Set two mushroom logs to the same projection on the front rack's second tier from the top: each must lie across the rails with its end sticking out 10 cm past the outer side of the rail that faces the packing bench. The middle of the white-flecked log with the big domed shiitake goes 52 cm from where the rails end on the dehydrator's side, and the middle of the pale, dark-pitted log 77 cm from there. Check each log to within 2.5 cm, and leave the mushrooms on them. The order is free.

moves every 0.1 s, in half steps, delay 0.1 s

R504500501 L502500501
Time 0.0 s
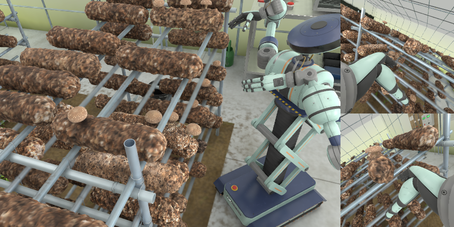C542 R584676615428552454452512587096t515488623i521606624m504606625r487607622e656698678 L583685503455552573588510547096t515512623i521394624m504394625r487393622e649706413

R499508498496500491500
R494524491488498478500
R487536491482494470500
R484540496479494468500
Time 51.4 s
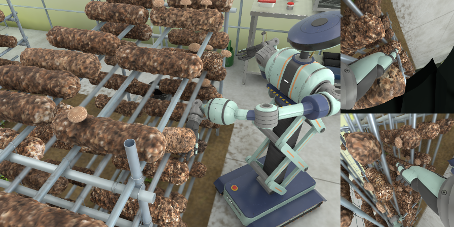C542 R607734650426462444445582517000t556603575i524597627m504600625r488594622e662790617 L508734455481468407532409525000t556396574i527383619m504400625r486400622e594708472

L516526504501500504500e498548509
L521532503502502506500e503546495
L533526500502506508500e509536471
L547526498500508508500e514526457
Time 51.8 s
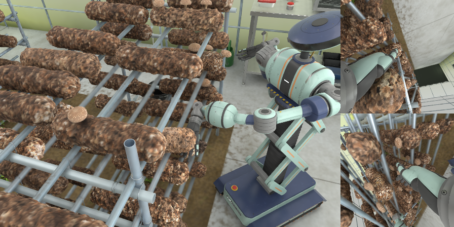C542 R607734650426462444445581517000t556603575i524597627m504600625r488594622e662790617 L510739457482468407534409525000t556396574i527383619m504400625r485406623e594715471

L551516499500508508500
L548506502500508508500
L533504502
L515500502
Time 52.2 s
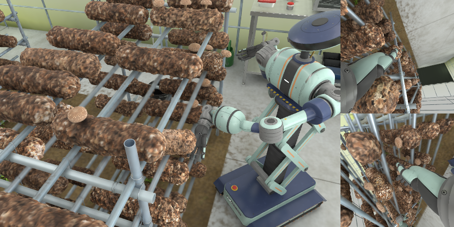C542 R607734650427462444445581517000t556603575i524597627m504600625r488594622e661790616 L519743457479467408540411522000t556396574i527383619m504400625r485406623e599717459

hold
hold
hold
hold
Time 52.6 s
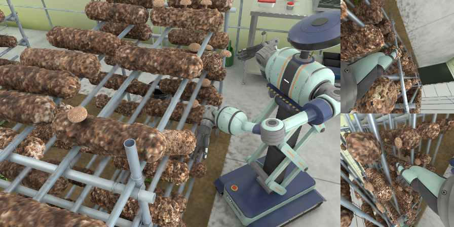C542 R607734650426462444445581517000t556603575i524597627m504600625r488594622e661790616 L520744457478467408541411522000t556396574i527383619m504400625r485406623e599717458

hold
hold
hold
hold
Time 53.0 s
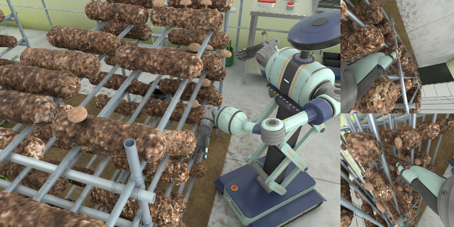C542 R607734650426462444445581517000t556603575i524597627m504600625r488594622e661790616 L520744457478467408541411522000t556396574i527383619m504400625r485406623e599717458

L499504519515516502500
L497508538531532506500
L498500556541544516500
L501486566547550531500
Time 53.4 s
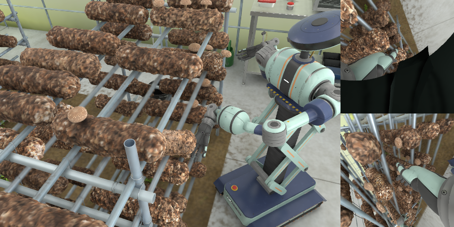C542 R607734650426462444445582517000t556603575i524597627m504600625r488594622e661790616 L519745460469476408544411508000t556396574i527383619m504400625r485406623e601717454

L503462567555548546500
L504442561560540557500
L502434547564532562500
L502444532564524562500e543548458
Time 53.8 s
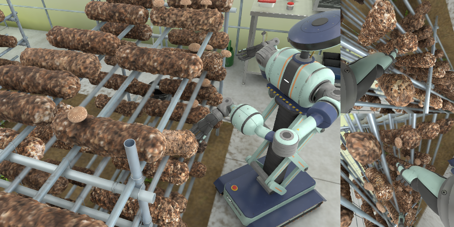C542 R607734650427462444445581517000t556603575i524597627m504600625r488594622e661790616 L518739474443497418563434459000t556396574i527383619m504400625r485406623e609720441

L500462516566516561500e541566469
L496480509568510561500e534582487
L496490499566500561500e527596507
L497488495564488562500e514600529
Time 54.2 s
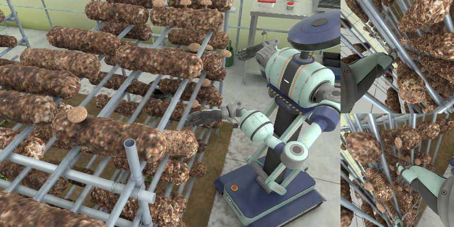C542 R607734650427462444445581517000t556603575i524597627m504600625r488594622e662791617 L517732479432507427573492432000t556396574i527383619m504400625r485406623e618732435

L501480489562476564500e496594555
L504468484562464564500e479578572
L508458475561456560500e466556583
L510456466558452557500e459536587
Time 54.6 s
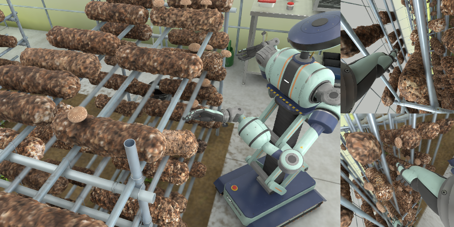C542 R607734650426462444445581517000t556603575i524597627m504600625r488594622e662791617 L517727476440513421571553454000t556396574i527383619m504400625r485406623e618750443

L507466457554450550500e456516584
L505478449550452541500e458502575
L503496450542456526500e463492563
L501508456535464514500
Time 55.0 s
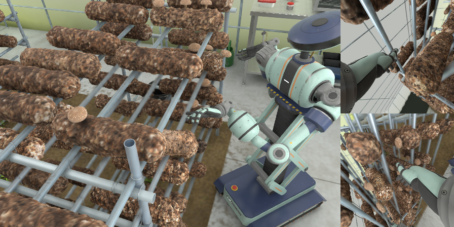C542 R607734650426462444445581517000t556603575i524597627m504600625r488594622e662790617 L518721467461530413553585505000t556396574i527383619m504400625r485406623e611755459

L502506475520478505500
L502502491
hold
hold
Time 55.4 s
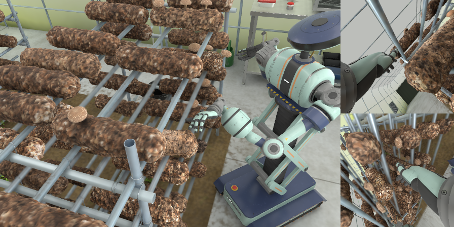C542 R607734650426462444445581517000t556603575i524597627m504600625r488594622e662790617 L519723461474542413545585527000t556396574i527383619m504400625r485406623e607753465

hold
hold
hold
L502496501
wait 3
L493508496
L483520492
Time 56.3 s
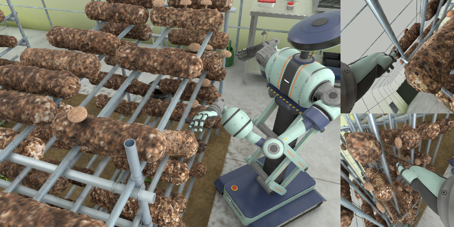C542 R607734650426462444445581517000t556603575i524597627m504600625r488594622e662790617 L518722461474542413545585527000t556396574i527383619m504400625r485406623e607753465

L480532487
L480540487
L487544491
L495546495
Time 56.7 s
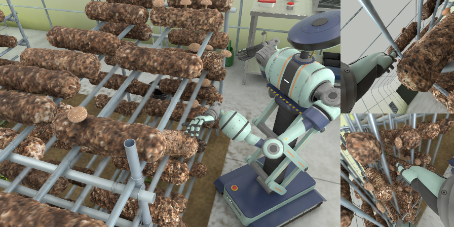C542 R607734650426462444445581517000t556603575i524597627m504600625r488594622e662790617 L514729458474542413545585527000t556396574i527383619m504400625r485406623e607754466

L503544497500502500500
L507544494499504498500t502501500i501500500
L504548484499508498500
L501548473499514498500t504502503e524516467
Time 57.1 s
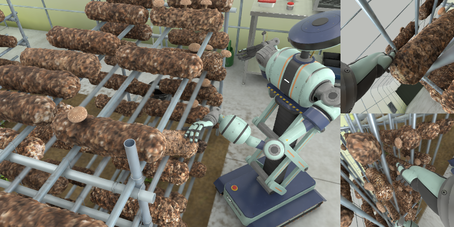C542 R608734650427462444444581517000t556603575i524597627m504600625r488594622e662790617 L513735458471541413544586526000t552393571i525376615m504400625r485406623e609758466

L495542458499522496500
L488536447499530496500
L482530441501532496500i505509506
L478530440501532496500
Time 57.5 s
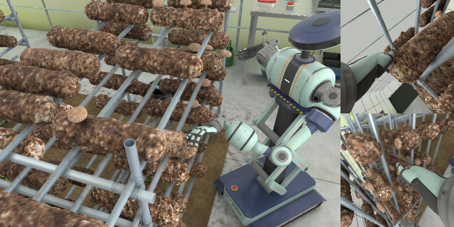C542 R608734651427461444444581517000t556603575i524597627m504600625r488594622e662791617 L513738454456539419543588519000t552393571i523372612m504400625r485406623e616761456

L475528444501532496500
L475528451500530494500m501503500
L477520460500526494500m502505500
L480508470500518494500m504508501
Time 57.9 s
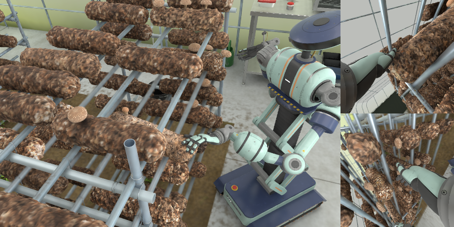C542 R608734650427462444444581517000t556603575i524597627m504600625r488594622e661791617 L508737444435538434544590509000t553394571i525371612m503398625r485406623e626760443

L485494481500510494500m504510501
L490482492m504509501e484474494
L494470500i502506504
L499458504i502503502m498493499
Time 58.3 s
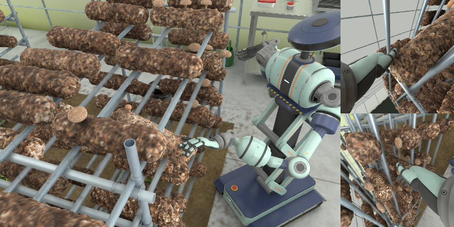C542 R607734650426462444445581517000t556603575i524597627m504600625r488594622e662791617 L506735441431539439545589506000t555395572i527377616m506405626r485406623e627757440

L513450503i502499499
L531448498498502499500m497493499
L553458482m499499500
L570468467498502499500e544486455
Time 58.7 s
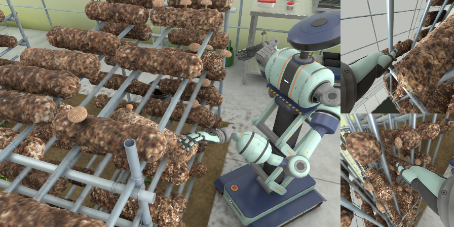C542 R607734650426462444445582517000t556603575i524597627m504600625r488594622e662791617 L507727441431540439547588505000t556396573i529380617m504399625r485406623e626753437

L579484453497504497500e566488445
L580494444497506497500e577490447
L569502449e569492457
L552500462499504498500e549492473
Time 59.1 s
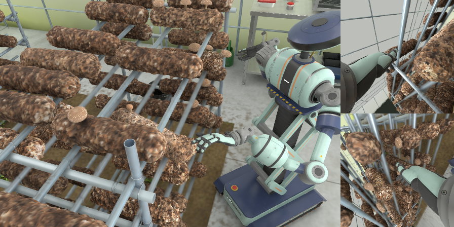C542 R607734650427462444445581517000t556603575i524597627m504600625r488594622e662790617 L522723432430540441549587502000t556396573i529379617m504400625r485406623e641751426

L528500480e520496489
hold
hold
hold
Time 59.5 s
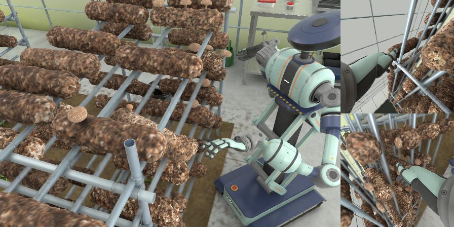C542 R607734650426462444445581517000t556603575i524597627m504600625r488594622e662791617 L529723426430541442550587501000t556396573i529379617m504400625r485406623e649749421

hold
Lt510508506i499502502
Lt521536525i496507504m500498500r500498500
Lt508569543i493512506m500496500r501494500
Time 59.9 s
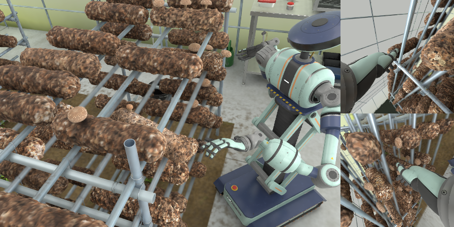C542 R607734650426462444445581517000t556603575i524597627m504600625r488594622e662791617 L529723426430541442550587501000t566405580i528382618m504400625r485406623e649749421

Lt470593546i493512506m500494500r502490499
Lt446583528r502490499
Lr502493499
Lt476526498
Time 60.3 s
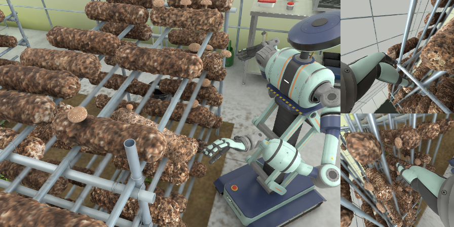C542 R607734650426462444445581517000t556603575i524597627m504600625r488594622e662791617 L529723426430541442550587501088t534496626i521393624m504394625r487395622e649749421

Lt488510497
hold
hold
Ri498509497
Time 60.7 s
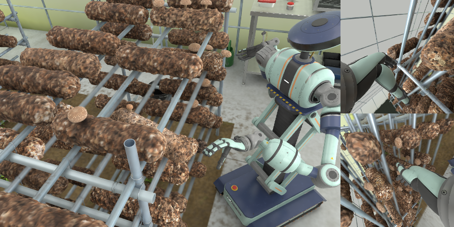C542 R607734650426462444445581517000t556603575i524597627m504600625r488594622e662791617 L529723426430541442550587501096t516512623i521394624m504394625r488393622e649749421

Ri498510497 Lt499500500
Ri498509497
Ri499504498
hold
